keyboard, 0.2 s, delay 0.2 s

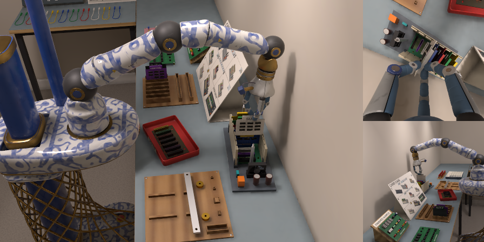R 229 818 1042, -15 99 -9, -1 8 100, 4, tips 0 -14 146, 7 6 145, -6 6 144. Base. Camera 1003, -2 63 78, 100 3 0

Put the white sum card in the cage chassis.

> f5 x4
